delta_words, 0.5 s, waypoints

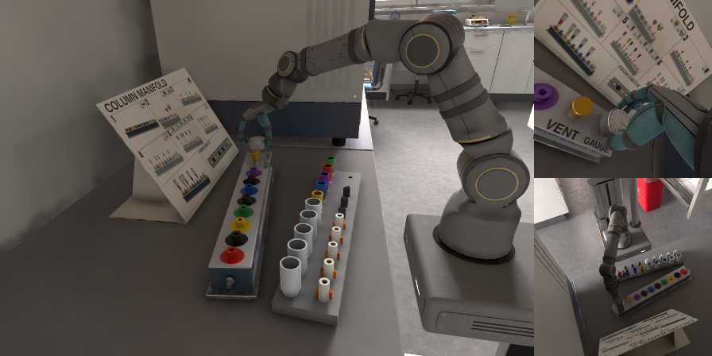R -42 331 888, 2 100 1, -95 2 31, 53, tips 13 6 105, 20 72 106, 5 72 106. Base. Camera 431, -2 44 90, 100 4 0

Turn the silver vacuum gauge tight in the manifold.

R left 1 up 1 near 4 tipnear 1 ccw 62 tipleft 1t500500500i500500500m500500500 B500500500
